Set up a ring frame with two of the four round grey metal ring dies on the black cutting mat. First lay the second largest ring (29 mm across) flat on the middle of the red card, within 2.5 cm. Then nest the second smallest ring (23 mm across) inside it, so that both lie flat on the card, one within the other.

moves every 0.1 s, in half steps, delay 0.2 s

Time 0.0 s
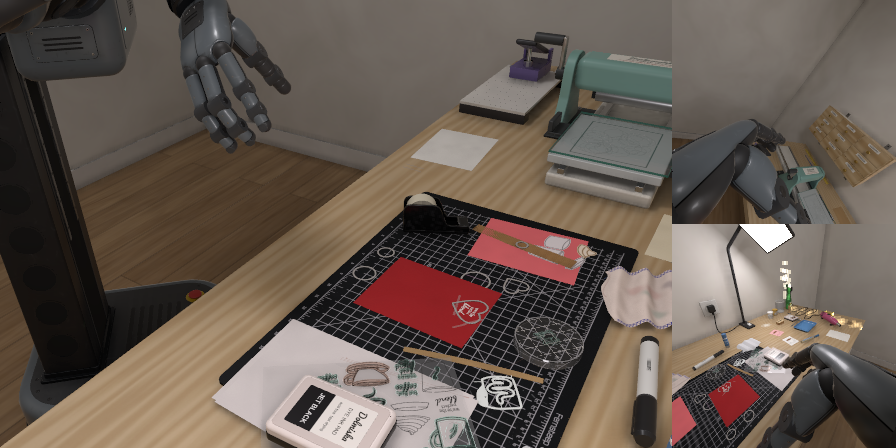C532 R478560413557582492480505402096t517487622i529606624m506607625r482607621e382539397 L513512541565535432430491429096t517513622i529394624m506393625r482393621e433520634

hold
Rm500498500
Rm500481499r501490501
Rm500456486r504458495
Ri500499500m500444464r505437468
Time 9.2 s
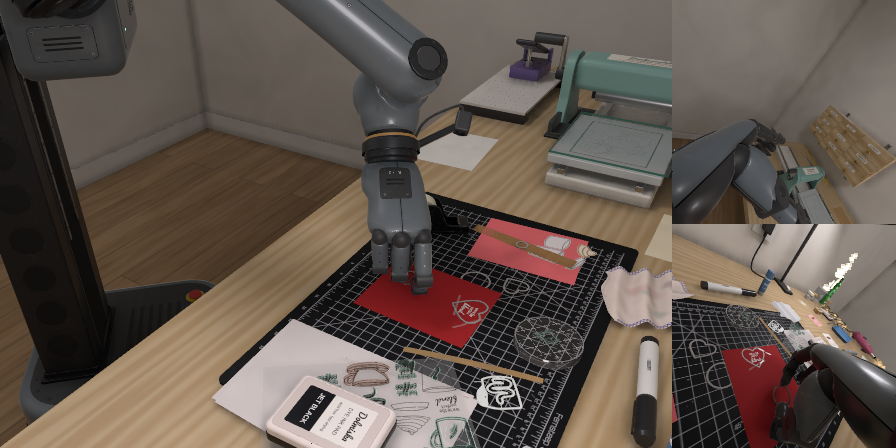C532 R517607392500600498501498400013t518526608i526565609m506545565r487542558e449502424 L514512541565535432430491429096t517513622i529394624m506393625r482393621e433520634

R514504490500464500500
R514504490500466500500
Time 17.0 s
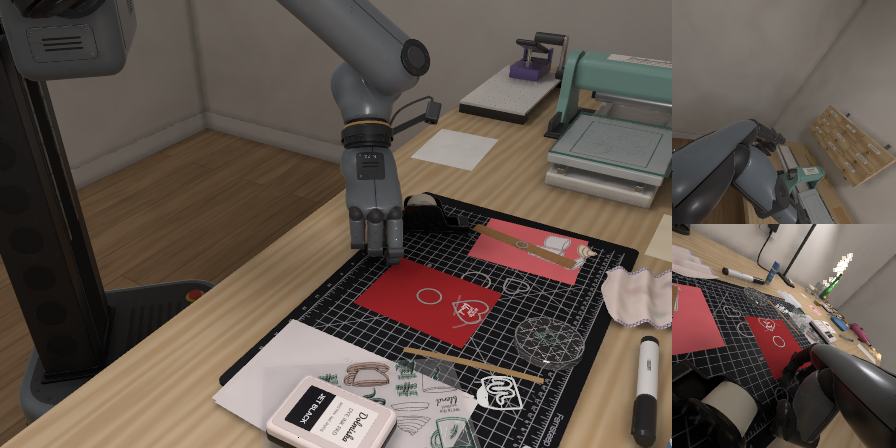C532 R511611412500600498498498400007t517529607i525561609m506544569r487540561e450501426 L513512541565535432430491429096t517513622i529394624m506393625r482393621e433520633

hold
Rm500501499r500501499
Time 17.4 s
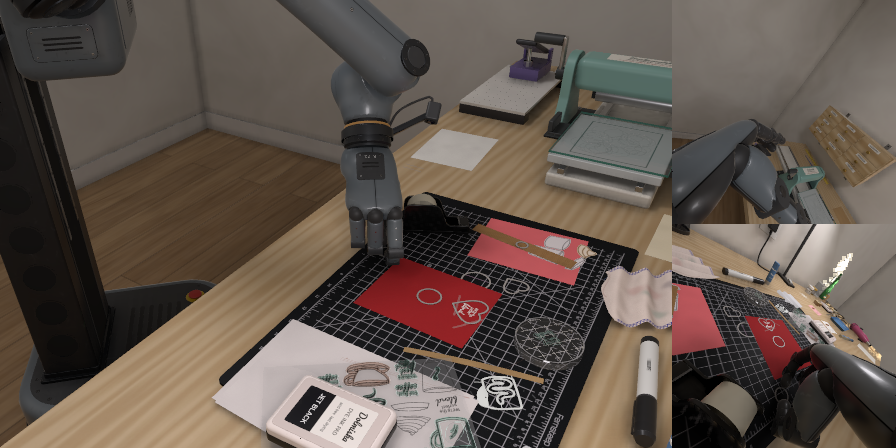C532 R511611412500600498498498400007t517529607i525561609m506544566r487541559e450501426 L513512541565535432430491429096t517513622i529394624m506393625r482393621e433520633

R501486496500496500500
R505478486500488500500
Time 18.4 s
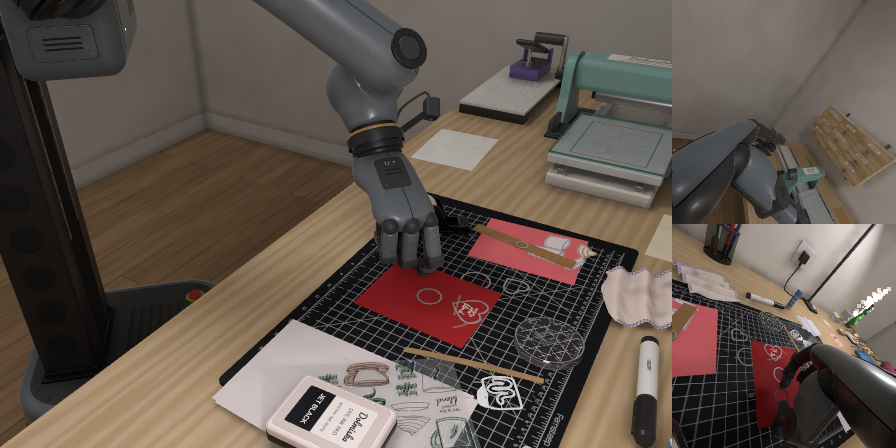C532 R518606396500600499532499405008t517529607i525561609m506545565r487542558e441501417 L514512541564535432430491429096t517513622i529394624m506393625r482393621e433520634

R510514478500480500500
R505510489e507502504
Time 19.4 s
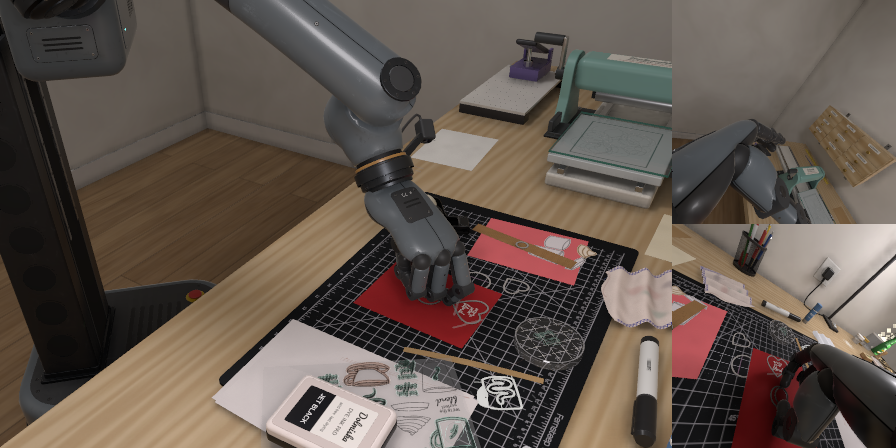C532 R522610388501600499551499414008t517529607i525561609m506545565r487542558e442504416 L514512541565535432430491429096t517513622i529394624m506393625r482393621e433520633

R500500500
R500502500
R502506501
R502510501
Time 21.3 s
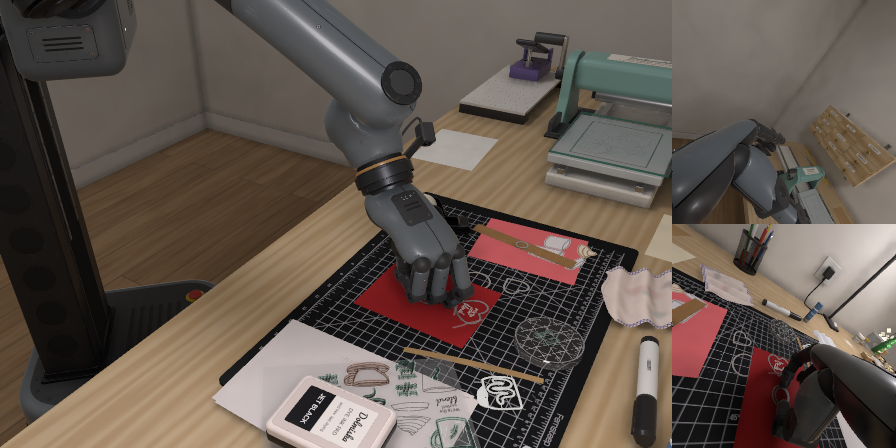C532 R522611388501600499551499414008t517529607i525561609m506545565r487542558e442504416 L514512541565535432430491429096t517513622i529394624m506393625r482393621e433520633

R500500500
hold
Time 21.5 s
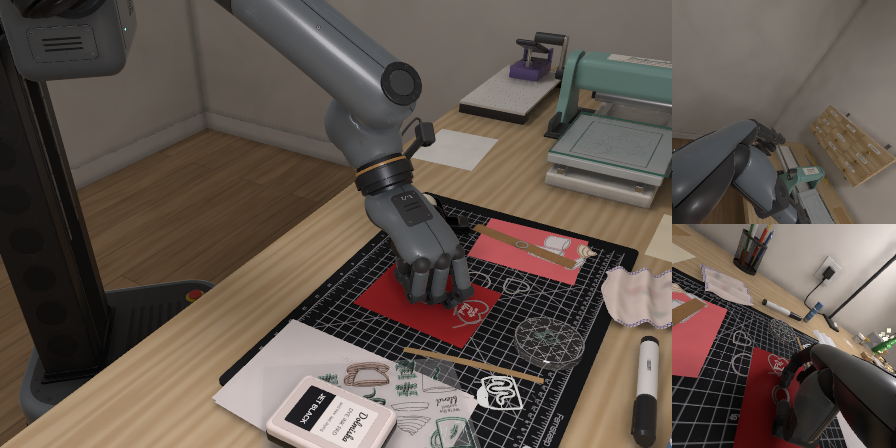C532 R522611387501600499551499414008t517529607i525561609m506545565r487542558e443504416 L513512541565535432430491429096t517513622i529394624m506393625r482393621e433520633

hold
hold
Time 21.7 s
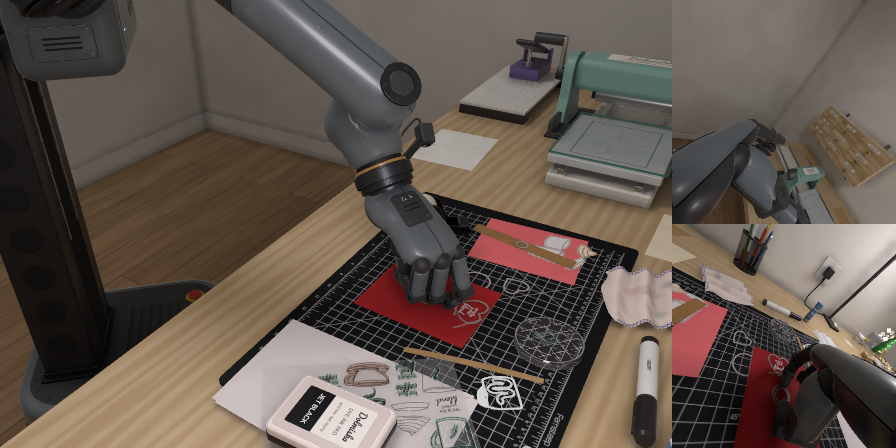C532 R522611388501600499551499414008t517529607i525561609m506545565r487542558e443504416 L513512541565535432430491429096t517513622i529394624m506393625r482393621e433520633

hold
hold
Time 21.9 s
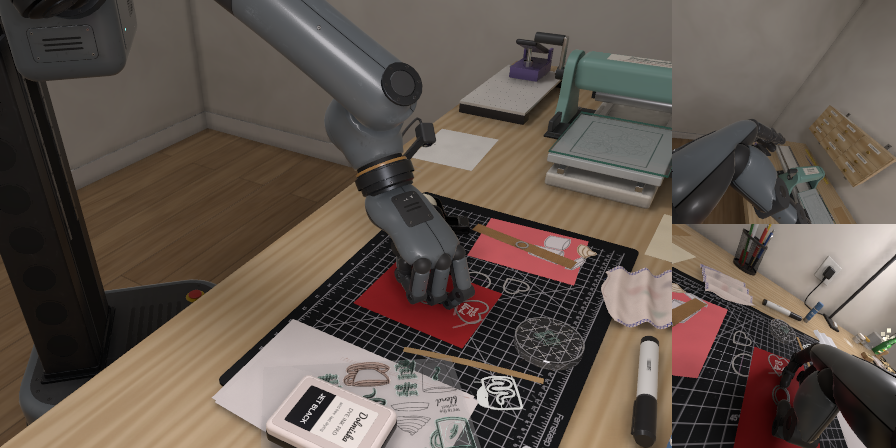C532 R522611387501600499551499414008t517529607i525561609m506545565r487542558e442504416 L513512541565535432430491429096t517513622i529394624m506393625r482393621e433520633

R500500500t501502500
Rt501501500i500498499
Rt500499500i500501500
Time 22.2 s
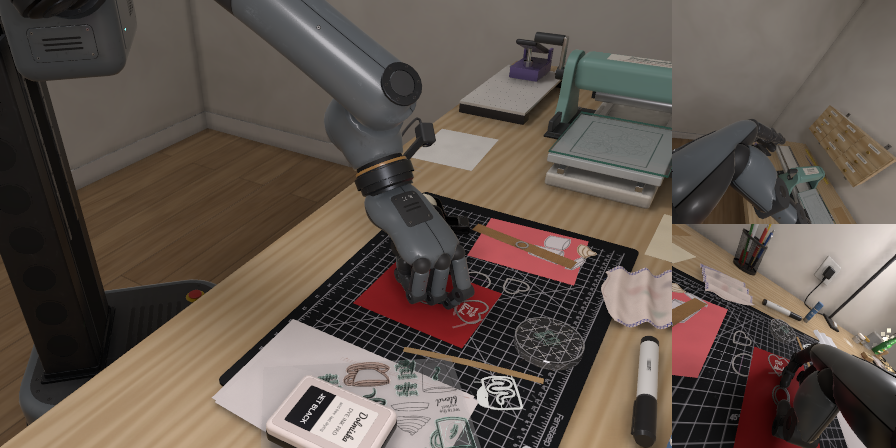C532 R522611388501600499551499414008t517529607i525561609m506545565r487542558e442504416 L513512541565535432430491429096t517513622i529394624m506393625r482393621e433520633

Ri500502500
R500500500t499498500i500503500
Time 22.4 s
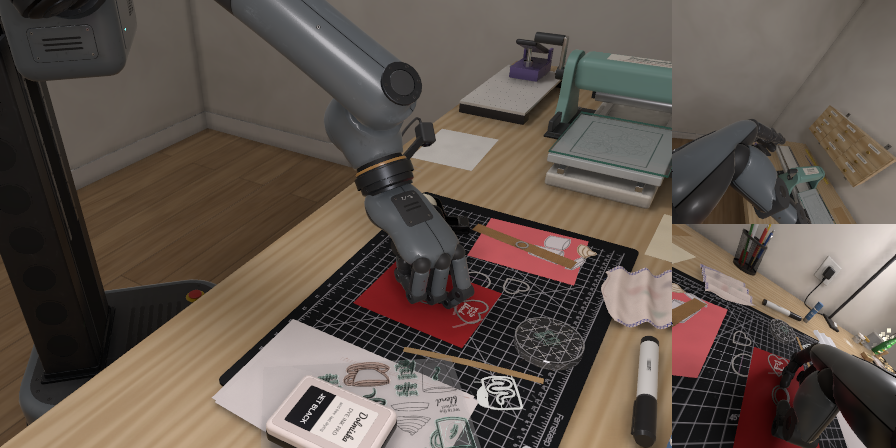C532 R522611387501600499551499414008t517529608i525561609m506545565r487542558e442504416 L513512541565535432430491429096t517513622i529394624m506393625r482393621e433520633

Rt499497500i500503500
Rt500498500
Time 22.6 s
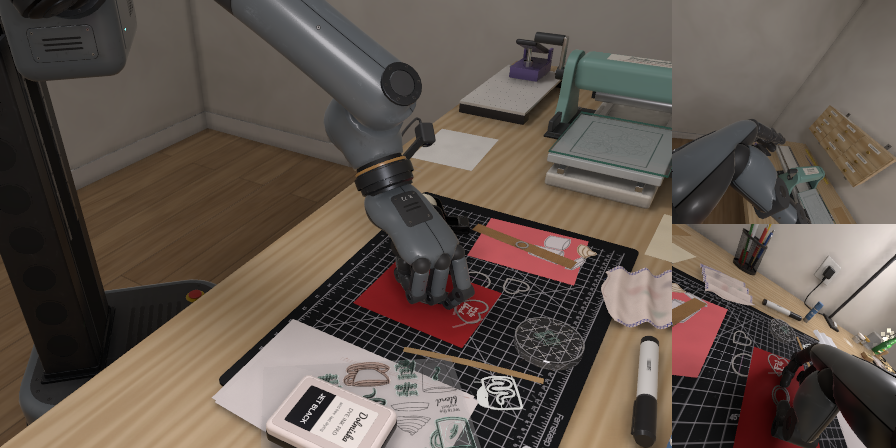C532 R522611388501600499551499414009t517528607i525562609m506545565r487542558e442504416 L514512541565535432430491429096t517513622i529394624m506393625r482393621e433520633

hold
R500498500t501501500i500501500m500499503r500499503
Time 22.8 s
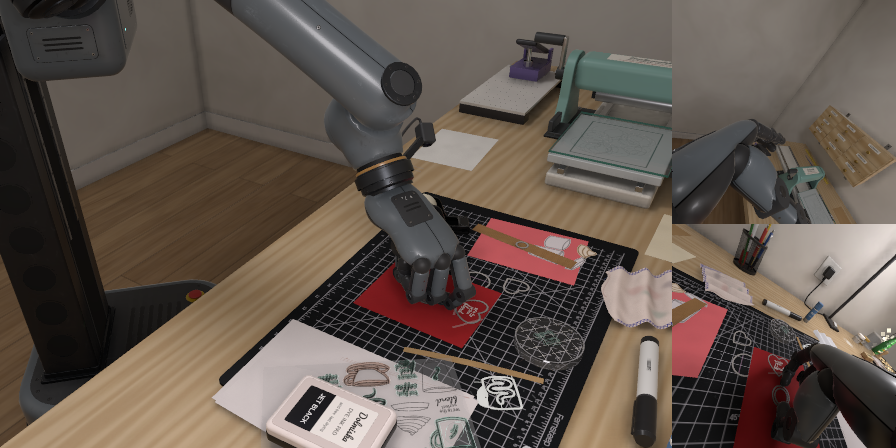C532 R522611387501600499551499414012t516526607i526564609m506545565r487542558e442504416 L514512541565535432430491429096t517513622i529394624m506393625r482393621e433520633

R500496500i500501500m500500505r500499505
R499490502m500500506r500499506
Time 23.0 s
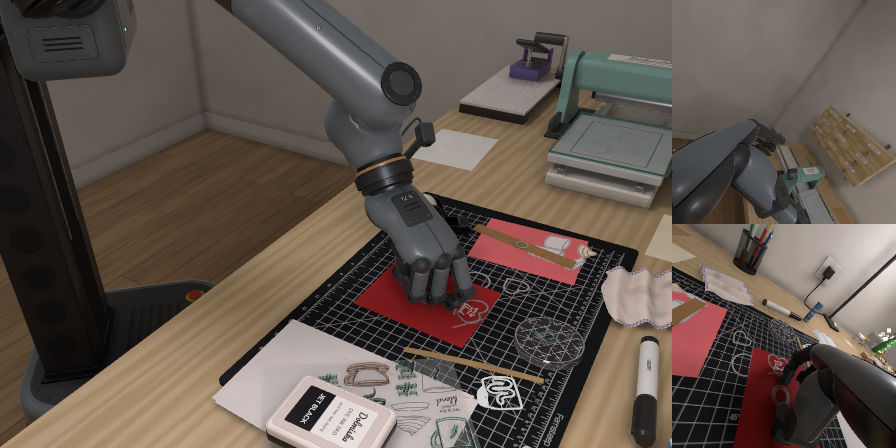C532 R522611387501600499551499414012t517526607i526565609m506545566r487542558e442504416 L514512541565535432430491429096t517513622i529394624m506393625r482393621e433520633

R495472504498502496500m500500506r500499505
R489450505496506492500t500498500i500502500
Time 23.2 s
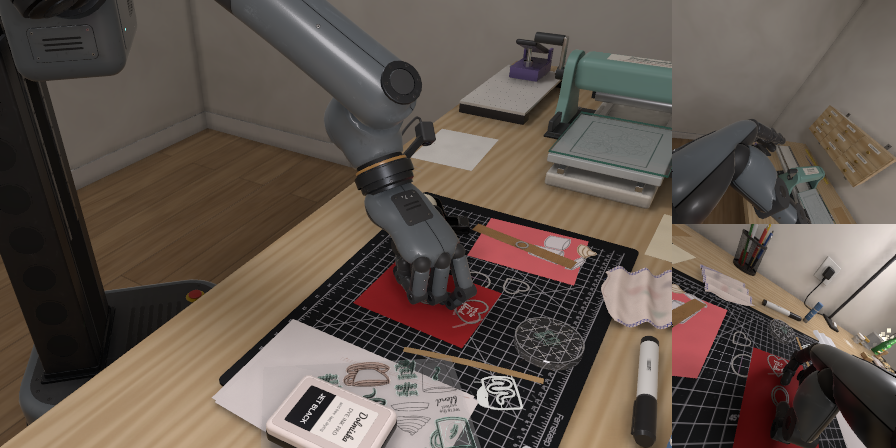C532 R522610387501600499551499414011t517527607i526565609m506544569r487541562e442504416 L514512541565535432430491429096t517513622i529394624m506393625r482393621e433520633

R479440510493512486500t500493501i501507500r500500502
R473442515490518479500t500489501i501513500m500500501
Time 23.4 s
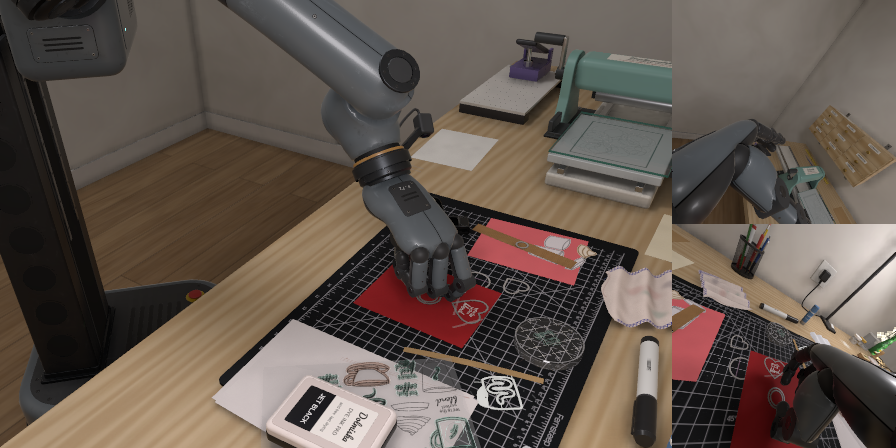C532 R521606388503600498550497414011t517527607i526565609m506544573r487540565e440503415 L514512541565535432430491429096t517513622i529394624m506393625r482393621e433520633

R472448520488522475500t500485508i501516508m500500501r500500501
R470452519488524475500t500484513i501517515
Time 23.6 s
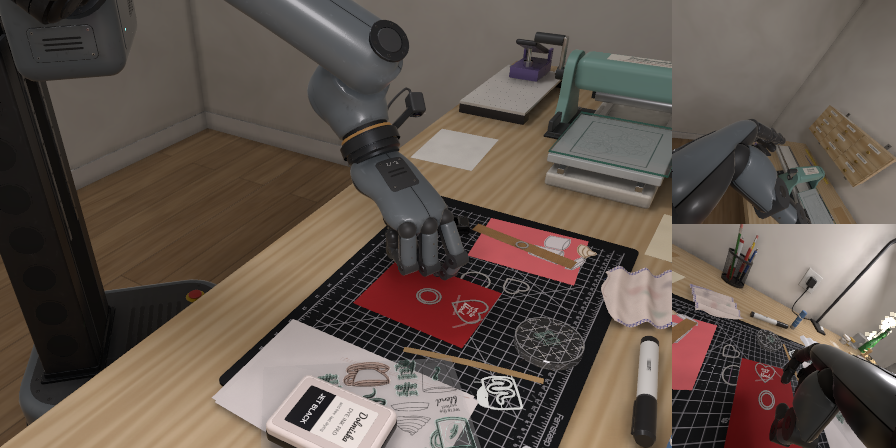C532 R519600389509599495545491411018t517523608i526570609m506544574r487540566e434500412 L514512541564535432430491429096t517513622i529394624m506393625r482393621e433520634

R473458515488522475500t500482514i501514514
R481466511490518479500t500481508i501517507
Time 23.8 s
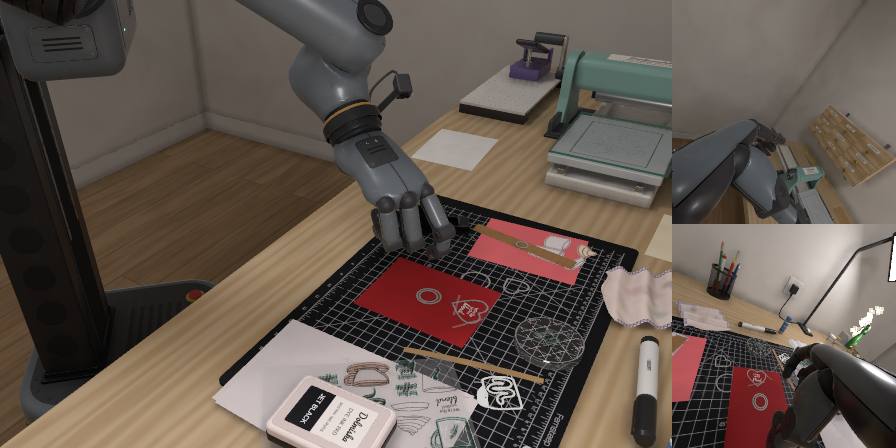C532 R516594391518598489537483408032t517514612i527581614m506544575r487540566e430497412 L513512541564535432430491429096t517513622i529394624m506393625r482393621e433520633

R489480505493510488500t500483502i501515501
hold
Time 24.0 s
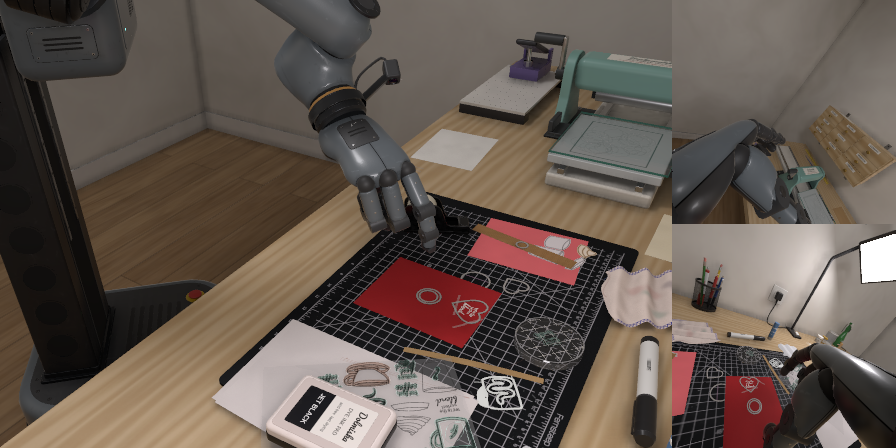C532 R514590393526595484528476407049t517502622i528591624m506544575r487540566e429493414 L514512541565535432430491429096t517513622i529394624m506393625r482393621e433520633

R498500499500502500500t500494499i500505499
hold
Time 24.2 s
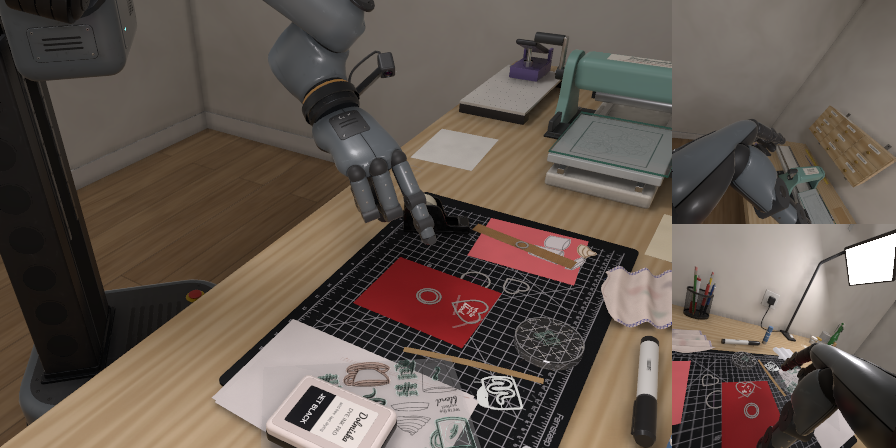C532 R513588393529594481524474407066t517491623i529603625m506544575r487540566e429491416 L513512541565535432430491429096t517513622i529394624m506393625r482393621e433520634

hold
hold
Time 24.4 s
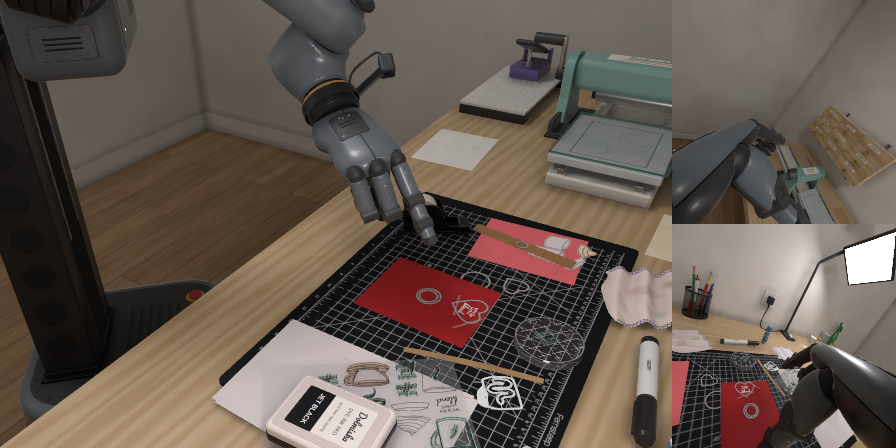C532 R513588393529594481524474406070t517488622i529605624m506544575r487540567e429491416 L514512541565535432430491429096t517513622i529394624m506393625r482393621e433520633

hold
hold
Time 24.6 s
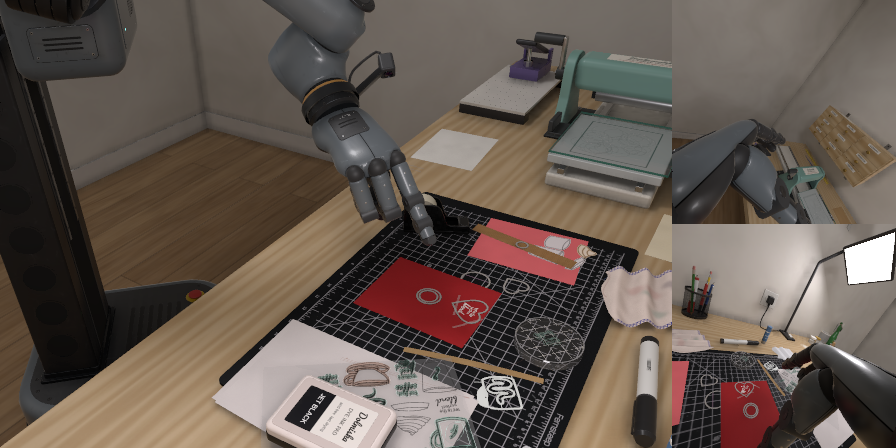C532 R513588393529594481524474406070t517487622i529604624m506544575r487540566e429491416 L513512541565535432430491429096t517513622i529394624m506393625r482393621e433520633

hold
hold
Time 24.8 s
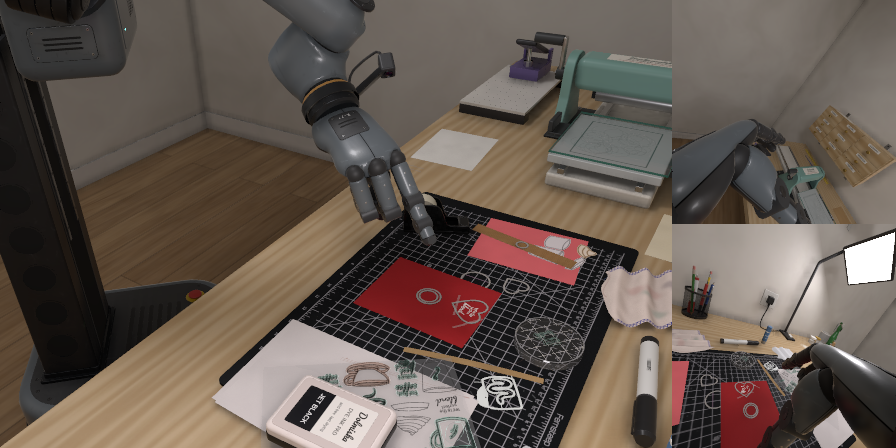C532 R513588393529594481524474406070t517487622i529604624m506544575r487540567e429491416 L513512541565535432430491429096t517513622i529394624m506393625r482393621e433520633

hold
hold
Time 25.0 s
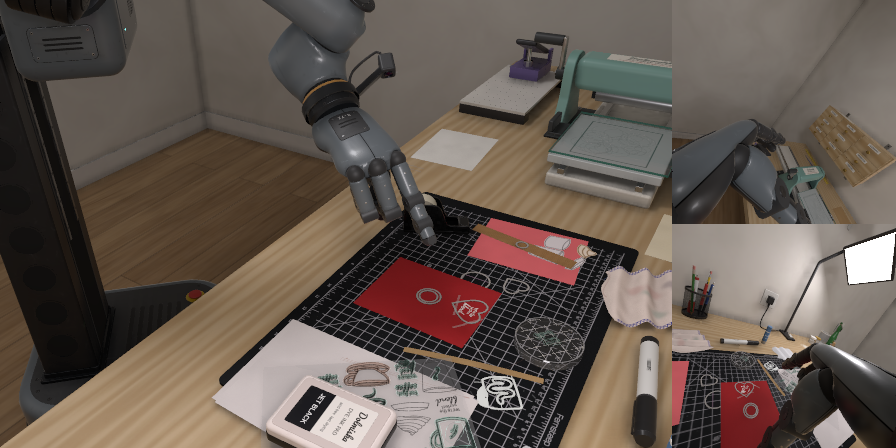C532 R513588393529594481524474406070t517487622i529604624m506544575r487540567e429491416 L514512541565535432430491429096t517513622i529394624m506393625r482393621e433520633

hold
hold
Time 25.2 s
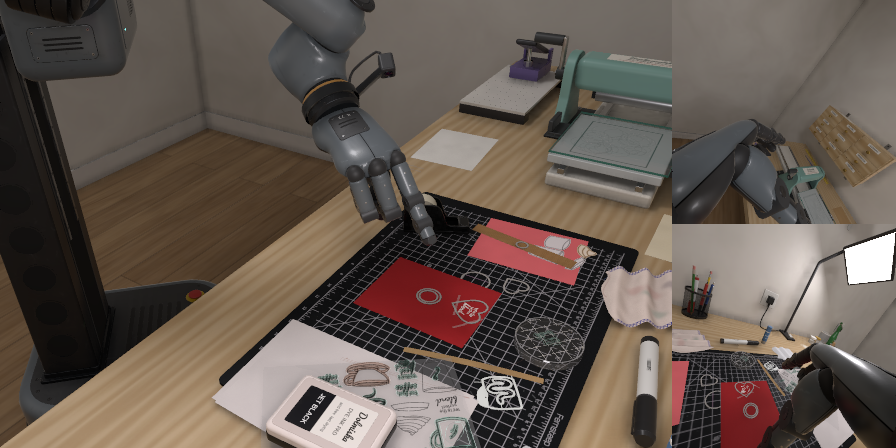C532 R513588393529594481524474406070t517487622i529604624m506544575r487540567e429491416 L514512541565535432430491429096t517513622i529394624m506393625r482393621e433520633

done
